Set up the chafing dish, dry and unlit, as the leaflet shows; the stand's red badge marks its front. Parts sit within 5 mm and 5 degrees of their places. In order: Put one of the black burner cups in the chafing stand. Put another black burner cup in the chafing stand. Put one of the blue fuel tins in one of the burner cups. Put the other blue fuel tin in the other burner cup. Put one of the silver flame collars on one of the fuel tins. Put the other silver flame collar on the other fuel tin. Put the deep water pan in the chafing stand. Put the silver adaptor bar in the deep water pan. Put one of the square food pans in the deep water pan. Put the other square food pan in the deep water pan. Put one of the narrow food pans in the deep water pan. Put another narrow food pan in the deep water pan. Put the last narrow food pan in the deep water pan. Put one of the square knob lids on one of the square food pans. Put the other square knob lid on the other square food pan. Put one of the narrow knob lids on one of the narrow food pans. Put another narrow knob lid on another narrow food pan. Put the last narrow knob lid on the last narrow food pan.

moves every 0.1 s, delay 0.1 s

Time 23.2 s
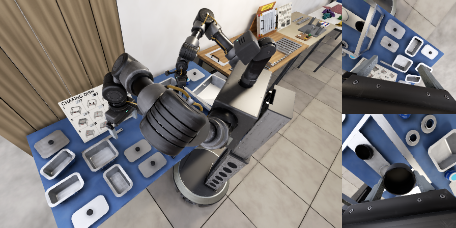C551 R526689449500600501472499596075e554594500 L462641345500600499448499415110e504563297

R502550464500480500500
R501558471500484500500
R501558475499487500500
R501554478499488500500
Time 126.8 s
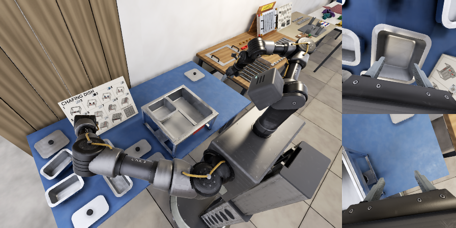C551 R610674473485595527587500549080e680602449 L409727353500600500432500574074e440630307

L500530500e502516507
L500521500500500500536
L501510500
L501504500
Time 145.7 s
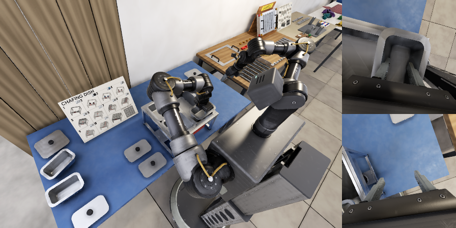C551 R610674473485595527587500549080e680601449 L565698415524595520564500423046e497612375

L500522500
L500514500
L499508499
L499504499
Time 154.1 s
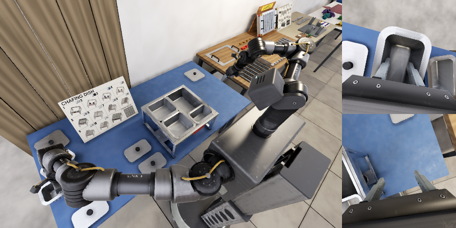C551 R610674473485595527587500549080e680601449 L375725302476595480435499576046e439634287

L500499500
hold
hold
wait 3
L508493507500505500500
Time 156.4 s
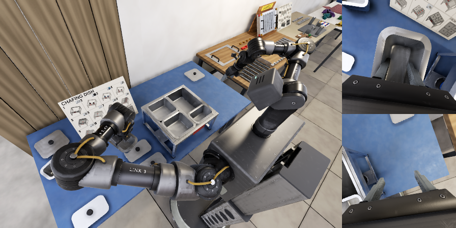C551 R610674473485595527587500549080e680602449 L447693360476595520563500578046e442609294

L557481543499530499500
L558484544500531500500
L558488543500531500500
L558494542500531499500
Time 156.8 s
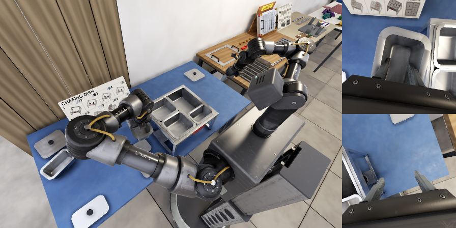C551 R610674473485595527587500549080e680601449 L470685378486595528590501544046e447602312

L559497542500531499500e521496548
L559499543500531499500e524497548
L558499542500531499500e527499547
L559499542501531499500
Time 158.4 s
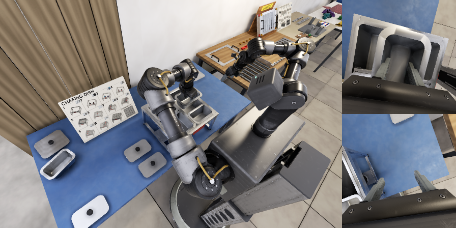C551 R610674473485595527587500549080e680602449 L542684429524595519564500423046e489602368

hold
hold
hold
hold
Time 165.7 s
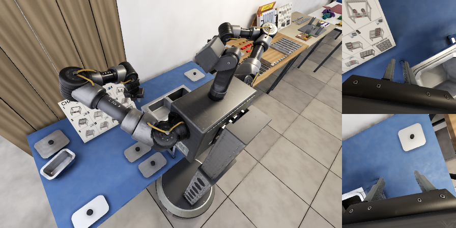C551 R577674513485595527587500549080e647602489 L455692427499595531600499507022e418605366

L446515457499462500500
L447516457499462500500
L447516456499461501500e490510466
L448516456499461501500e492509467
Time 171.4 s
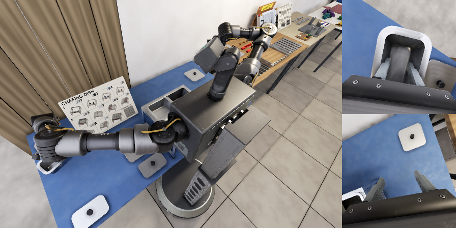C551 R577674513485595527587500549080e647602489 L357726339483595474417500556046e406632319

L544477546500530500500e501482499
L545477547500531499500
L548477548500533499500
L548478546499533499500
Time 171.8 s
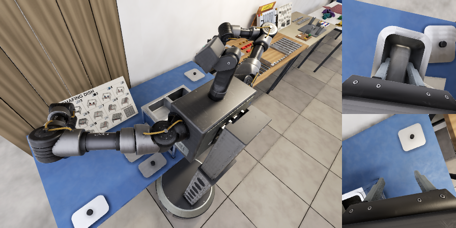C551 R577674513485595527587500549080e647601489 L374718357474595484447500585046e407625317

L550477546499533500500e501476523
L550477545500532500500e502473526
L552477544500532499500e503476527
L553477543500533499500e504480530
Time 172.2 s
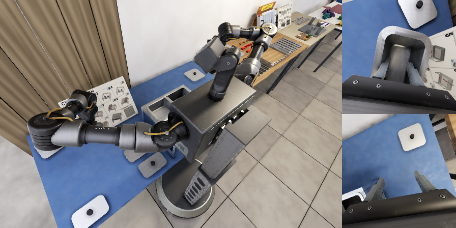C551 R577674513485595527587500549080e647601489 L394708376468595497491500600046e407617325

L553477542499533499500e505480533
L554477543500533499500e510473537
L556478541500533499500e514469538
L557476541500534499500e516470538
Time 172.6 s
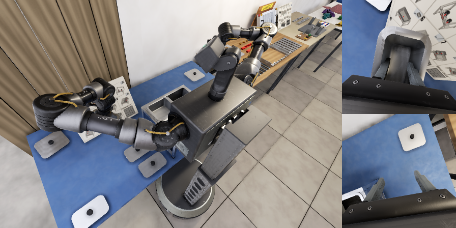C551 R577674513485595527587500549080e647601489 L415699394471595511537500593046e409608339

L558476539499533499500
L558477538500533499500
L559481536500533499500
L561484536500534499500e521484537
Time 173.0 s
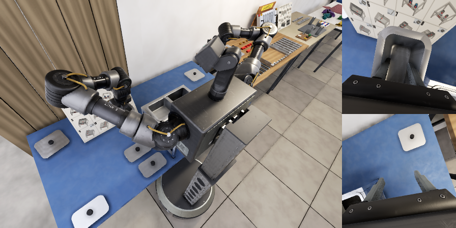C551 R577674513485595527587500549080e647601489 L439689410479595523576501566046e416597354

L563489536500535499500
L564494535500535500500
L565498533500535499500
L566500532500535499500e527502543
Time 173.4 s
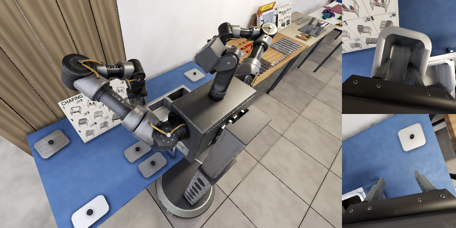C551 R577674513485595527587500549080e647601489 L464684425492595530598501522046e425593371

L567500531500535499500e531501542
L567499529500534499500
L567499527500534499500
L566499526500534499500
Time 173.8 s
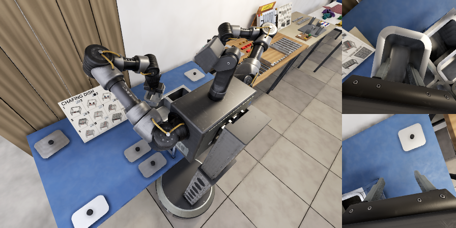C551 R577674513485595527587500549080e647602489 L491685438508595529596500472046e437594389

L564499523500533499500
L558499520501529500500e539503530
L545499515501522500500e532500521
L529499509500515499500
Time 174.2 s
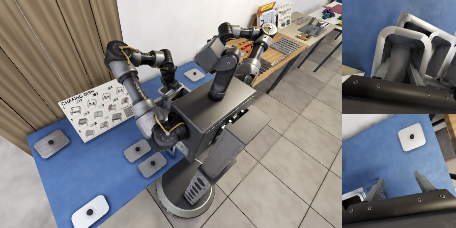C551 R577674513485595527587500549080e647602489 L517684448521595522573500432046e453597404

L514499504500508499500
L504499501
hold
L499499500
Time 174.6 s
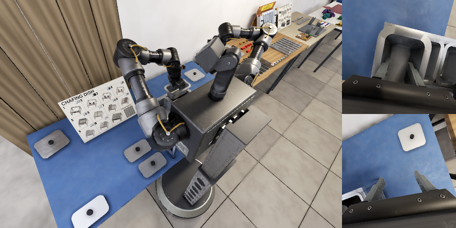C551 R577674513485595527587500549080e647602489 L525684450524595519563500422046e459597407

hold
hold
hold
hold
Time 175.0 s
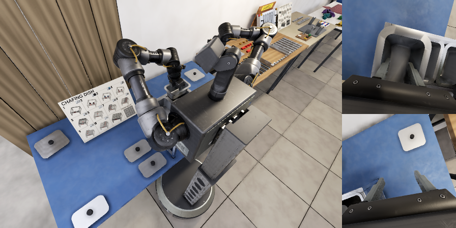C551 R577674513485595527587500549080e647602489 L525684450524595519563500422046e459597407

hold
hold
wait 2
L507501507
L514505513501500500500
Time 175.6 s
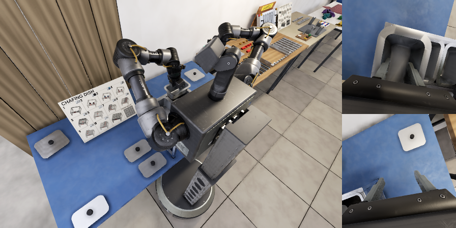C551 R577674513485595527587500549080e647602489 L525684451524595519563500422046e459597407

L515514514
L512522510
L506529506
L501533501
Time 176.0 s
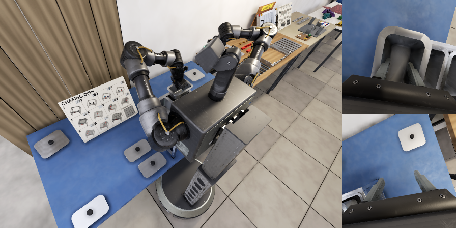C551 R577674513485595527587500549080e647602489 L531691456524595519563500422046e465602412

L499533499
L499530499
L500522500
L501515500
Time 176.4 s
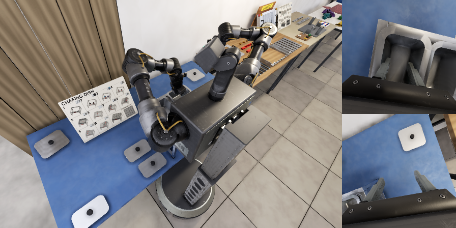C551 R577674513485595527587500549080e647602489 L531705456524595519563500422046e465611415

L501508499
L501505498
hold
L501504498
hold
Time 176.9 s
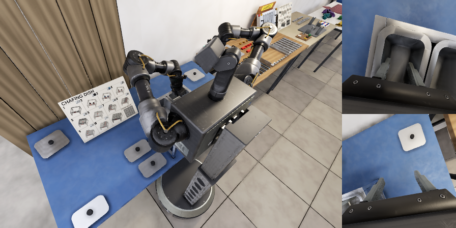C551 R577674513485595527587500549080e647602489 L531707456524595520563500422046e465614416

hold
L500503498
L500502498
L500501498
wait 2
L500501499500500500490
L500500499500500500490
L500500499500500500490
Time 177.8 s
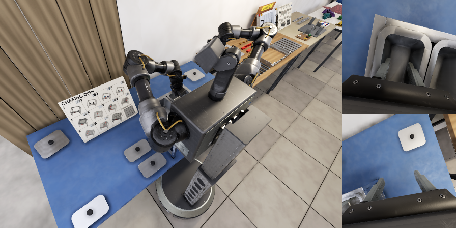C551 R577674513485595527587500549080e647602489 L531707455524595520563500422046e465614416

L500500499500500500490
L500500500500500500492
hold
hold
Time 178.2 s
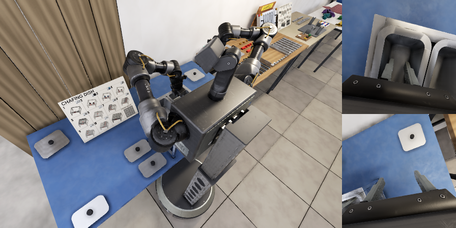C551 R577674513485595527587500549080e647602489 L531707455524595520563500422028e465614416

hold
R500509509500504500480 L500488499
R499519520500509500500 L499475499e498479494
R499532533500515500500 L496462499500498500500e497469490
R499540543500519500500 L491456498500496500500
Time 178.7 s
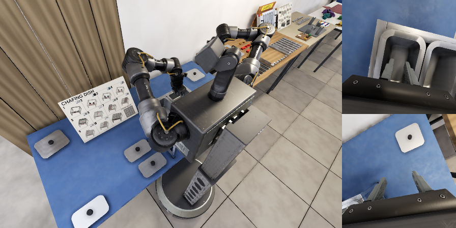C551 R577679518487595528591500542062e645603491 L531700455524595520563500423028e465610415

R499547549500521500500e475522520 L477460494500492500500
R499548551501522500500e473531521 L462472490500488500500
R499548551501523500500e471533520 L449484485499483500500
R498548551501523501500e468533518 L441491481499480500500
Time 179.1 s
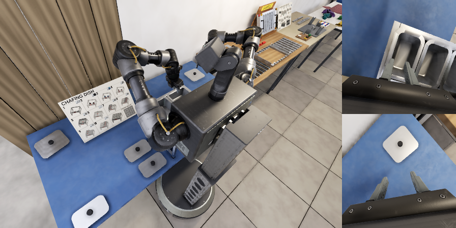C551 R577698538497595530599500513060e634611499 L520686452521595523573501432028e458599407

R498549552501523500500e462535517 L437493477500479500500
R499549550501522500500e458537515 L438495475500479500500
R499546547501521500500 L439494474500478500500
R499542544502520500500 L440495472499477500500
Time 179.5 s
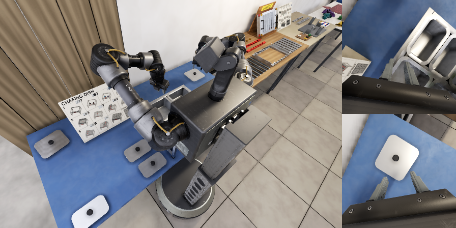C551 R576718559506596529598499481060e618625506 L494683442513595528590500457028e440596393

R499532534502515500500 L441494470499478500500e468494453
R499521522501510501500 L440494468500478500500e471494450
R499509511501505501500 L443494466500478500500e473496448
L445494463500477500500
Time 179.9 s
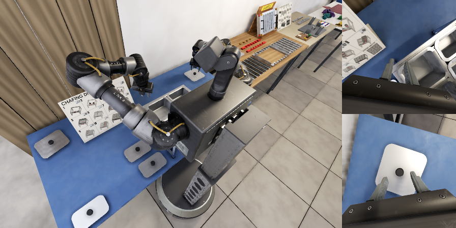C551 R576731572512595528593500463060e601637508 L469681430504595531599500488028e426594373

L446494462499477501500
L446494461499478501500
L447494460499478500500e486503443
L448495458500478500500e489504442
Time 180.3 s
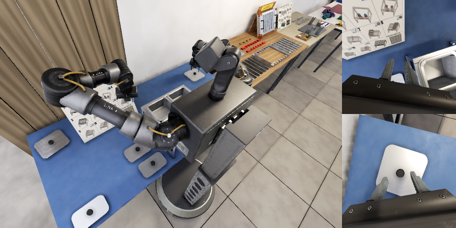C551 R576731572512595528592500462060e600638508 L447678414494595531598500521028e416594350

L449494455500478501500
L452494454500478501500
L453494452499477500500e500509445
L454494452499478500500e505505447
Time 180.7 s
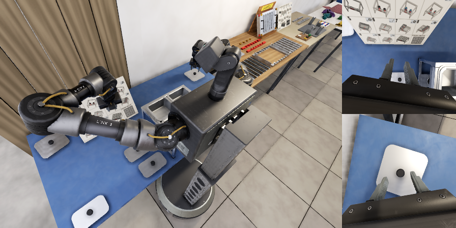C551 R576731572512595528592500462060e600638508 L426676395485595527586499550028e413598325

L457494454499480501500e506508451
L463494458500482501500e505514458
L473496467500486501500e505511471
L482497478499491501500e504504482
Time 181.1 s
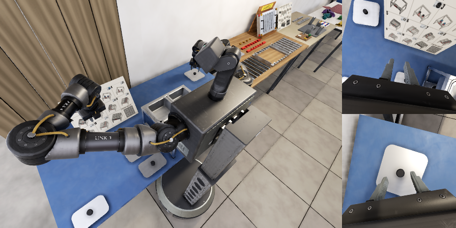C551 R576731572512595528592500462060e600638508 L410674376478595522569499572028e415603304

L490498490499496501500
hold
L500500500
hold
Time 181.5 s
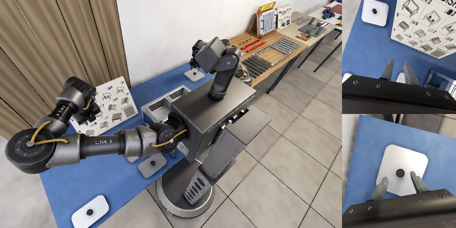C551 R576731572512595528592500462060e600638508 L407674372477595520565500576028e416604299

hold
hold
hold
R503513503500501500500
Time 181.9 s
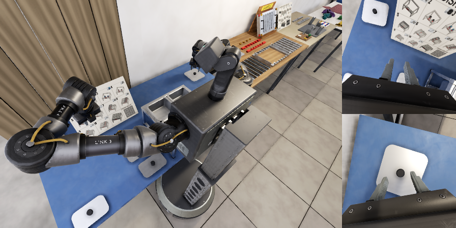C551 R576731572512595528592500462060e600638508 L407674372476595520565500576028e416604299

R506525506500501500460
R505529505500501500460
R502523503500501500460
R500514500500500500460
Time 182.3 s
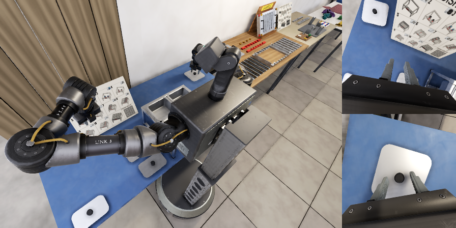C551 R577740574512595528592500461050e597644507 L407674372476595520565500576028e416604299

R500505499501500500470
hold
hold
hold
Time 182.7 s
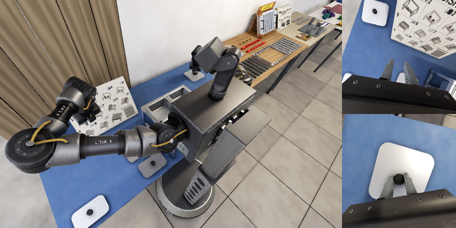C551 R577742574512595529592500460027e596647507 L407674372476595520565500576028e416604299

R500492500
R500483500
R501473500
R501470500
R500473500
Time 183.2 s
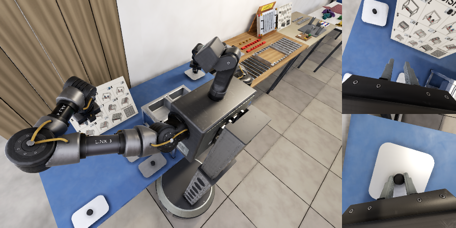C551 R577736574512595529592500460027e598643507 L407674372476595520565500576028e416604299

R500482500
R499491500
hold
hold
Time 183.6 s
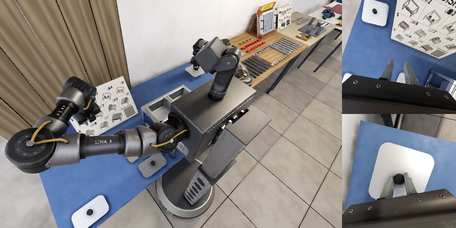C551 R577728574512595529592500460027e600637508 L407674372476595520565500576028e416604299

hold
R493493492500494500500
R485486482500487500500
R476477471500480500500e522475499 Le500500501
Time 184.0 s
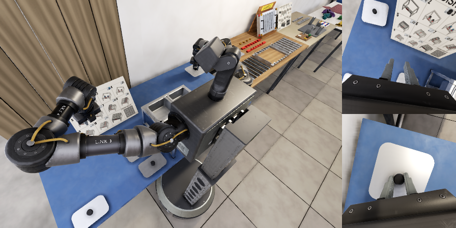C551 R575727572511595529594500466027e601636508 L407674372476595520565500576028e416604299

R469471462499474500500e521472498
R465467456499470500500e522472496
R464466453500468500500e518476496
R465466451499467500500e516477495
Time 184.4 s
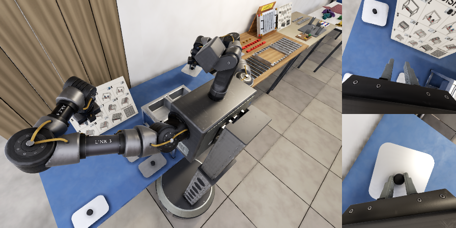C551 R563715556499595531600500503027e610626507 L407674372476595520565500576028e416604299

R466465450499467500500e511477495 L500499500
R467465449499467500500e505479496
R468466448499467500500e502480496
R469466447499467500500e500480496
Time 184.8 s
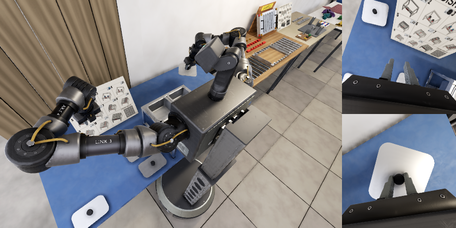C551 R549701536485595528588500548027e615617505 L407673372476595520565500576028e416604299

R471467446499466500500e497479495
R471470443499465500500
R472477440499464500500
R473484437500463500500
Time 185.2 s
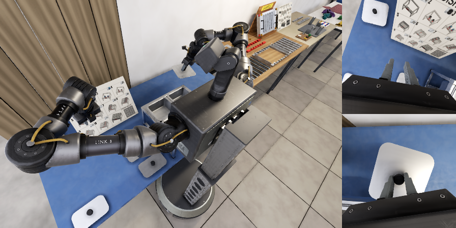C551 R537688513474595517555500584027e614609503 L407674372476595520565500576028e416604299

R475491437500462500500
R476496436499462500500e475491499
R477498434499462500500e470490499
R480497433499462500500e467491498
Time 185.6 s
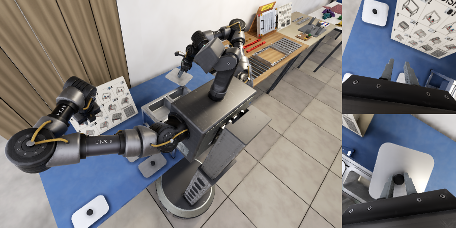C551 R527685487469595502505499600027e607604503 L407674372476595520565500576028e416604299

R482497433499462500500e462493496
R484498432499462500500e459493495
R486498432499462500500
R489498432499463500500
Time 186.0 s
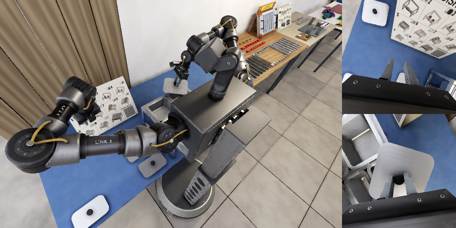C551 R520684460473595486453499588027e591601501 L407674372476595520565500576028e416604299

R490498432499463500500
R492497434499464500500
R494497440500467500500e449492477
R496498455500476500500e461493480
